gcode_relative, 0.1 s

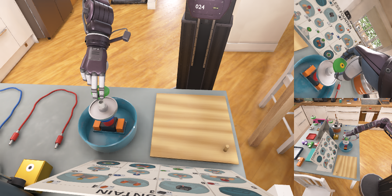R 631 -234 1054, 27 -8 -96, 91 36 23, 45, tips 12 11 104, 20 68 105, 5 69 105, -8 34 48, -18 34 43. Base. Camera 922 28 1433, -60 -25 -76, -32 95 -6

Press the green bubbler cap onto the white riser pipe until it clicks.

G91 G1 X-0.1 Y0.0 Z-1.3 A0.0 B0.0 C0.0 S30.4
